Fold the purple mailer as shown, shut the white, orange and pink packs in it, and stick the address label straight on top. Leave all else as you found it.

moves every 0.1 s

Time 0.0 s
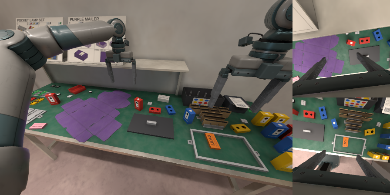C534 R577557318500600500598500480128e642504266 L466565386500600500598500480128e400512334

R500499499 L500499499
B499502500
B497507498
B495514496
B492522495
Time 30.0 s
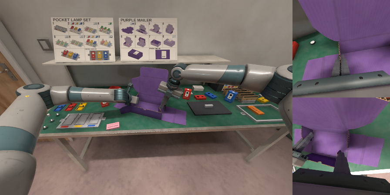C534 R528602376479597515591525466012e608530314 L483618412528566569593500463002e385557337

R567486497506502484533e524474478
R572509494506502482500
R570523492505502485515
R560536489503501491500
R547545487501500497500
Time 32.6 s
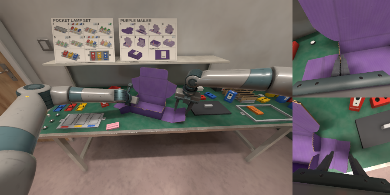C534 R557610373501598521593506464063e620528306 L482619412528566570593500463002e385557338

R473482510
R470487511
R474492510502500503487
R499497502508501507500
R529502492515501511476
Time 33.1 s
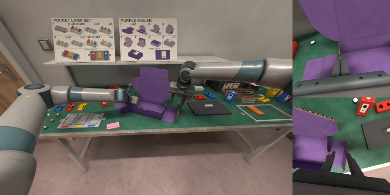C534 R549602376500597523593508465050e615525309 L483619412528566569593500463002e386557338

R554509487519502515500e581521441
R563516490520503517484
R558524499519503518500
R547530508518504518497
R523531520518504518500
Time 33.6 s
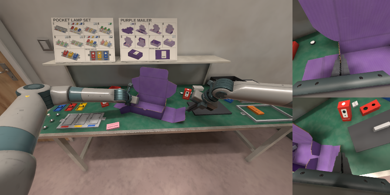C534 R571610374480585549586539467003e645538283 L482618412528566569593500463002e385557337

R497526527516505517500
R470516526510503510500
R454505521503501503500e476508534
R452485515e472489537 Le505501505
R461470511499500498518e475478529
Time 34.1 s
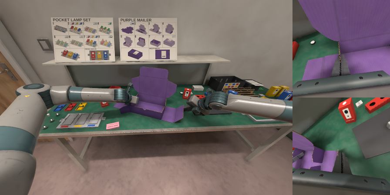C534 R563614383472574561579554470003e644548287 L482618412528566570593500463002e385556337

R466461510499500500500e479476522
R462457513501499502540e478477521
R456470516e472485527
R448485519501499501515e463493535
R446502519501500503500e465505534
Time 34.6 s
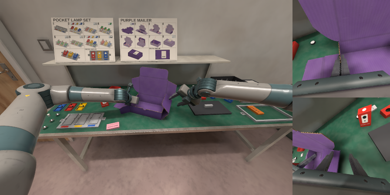C534 R546601389471574561578555470065e633540298 L482618412528566569593500463002e385556338

R451510518502500505489e469512529
R465511512e480515519
R479510507501499502492e487512512
R490508503498499495500e485498511
R496510502495500488497e476485515
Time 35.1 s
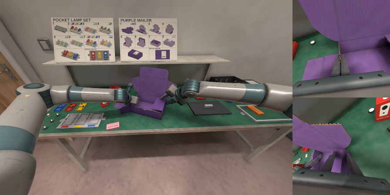C534 R533604394469572562577557471047e624543307 L482618412528566569593500463002e385556338

R496510503495501482500
R497510504496502478500
R498510505499503477500
R499509505501503477500
R501510505504503478500
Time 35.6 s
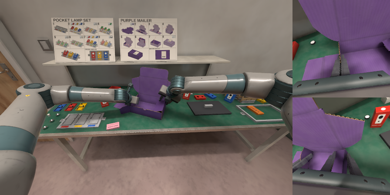C534 R532606395494580559589531466046e608534315 L482618412528566569593500463002e386556338

R504511504506503479492e463491515
R507514504509503480500e467496513
R509518504511503481490e468502513
R510520504514503482490e470509513
R507515503516502485488e475510511
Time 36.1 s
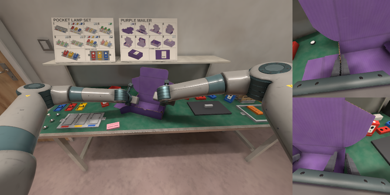C534 R534610396519569570593509465034e594532321 L483618412528566570593500463002e386556338

R508512500516501486500
R509513501513500488490
R507512501507500493491
R504509501501500498500
R502506501498500501500
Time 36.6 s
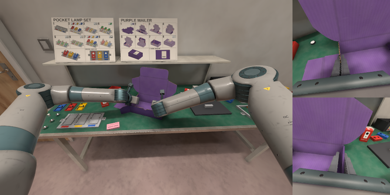C534 R536613396529552580594502465019e588535324 L483618412528566570593500463002e386556338

hold
R502503500498500501500
R502503500
hold
hold
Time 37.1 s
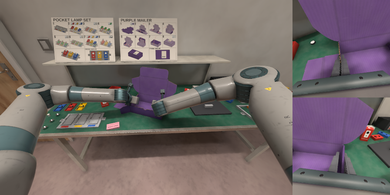C534 R536613396528554579594503465018e588535323 L483618412528566570593500463002e386556337

R503505500499500499493
R504507499498500498491
R504511500499500498492
R502514501500501499493
R502516501501501499494
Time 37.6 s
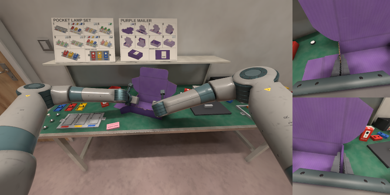C534 R537614396529553580594501466010e588536324 L483619413528566570593500463002e386556338

R501517502500501499495 L501516498496500502510
R501518502500501499495 L501507499496500502505
L498495498496500502503
L493480484
L488465467496500501500e481475487
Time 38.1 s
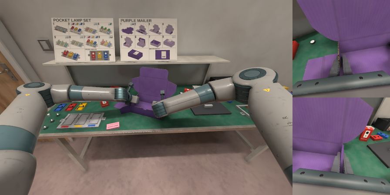C534 R537614396529553580594500466009e588537324 L482617411527568568593500463011e386554338

L488458453491501501500e481466485
L492463448483501502496e487462488
L499474455477501503500e501464496
L504484465474501504500
L507489470474501504500
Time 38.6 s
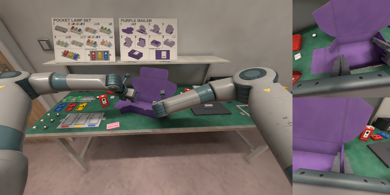C534 R537614396529554579594501466009e589537324 L479603392525582551593495463005e381540334

L507489471475501504495
L506487469476500504500
L506487466477500503500
L511493456480501503500e514487506
L515503448485501502500e512491505
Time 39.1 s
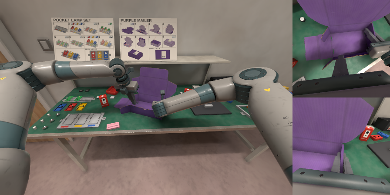C534 R537614396529554579594501466009e589537324 L481598378521596520593487466000e387533336

L521521458
L524534479498500500500
R501518502 L522530509
R501521503 L518516529
R501523503502501499500e491516505 L508503526
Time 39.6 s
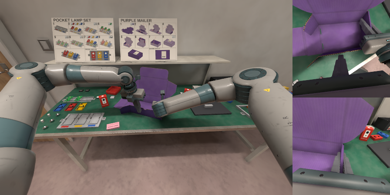C534 R537615396529554579594501466009e589537324 L490607371520597515593486466000e395536341

R501525504503501499500e492517505 L502498511
R500525502 L499498503
R500524502504498499505 L499499499501500500500
R501524502
R501524502505498498510
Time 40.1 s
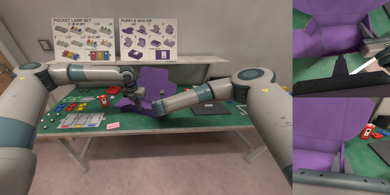C534 R536617396528557577594501466010e588537324 L491607373520597515593486466000e396536341

R505521502
hold
R507517503
hold
R507516503510502494491
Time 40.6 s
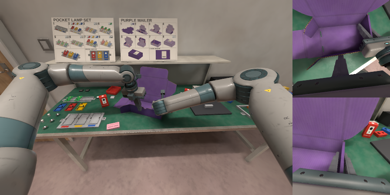C534 R535618396526560576594502466019e589537324 L491607373520597515593486466000e396536341

hold
hold
R507515503
R506507502509501495500
R506501501508501496497
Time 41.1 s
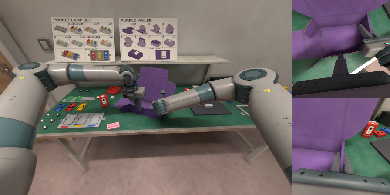C534 R536618396527560575594501466011e589537323 L491607373520597515593486466000e396536341

hold
R505502502
R505503503509501496500
hold
hold
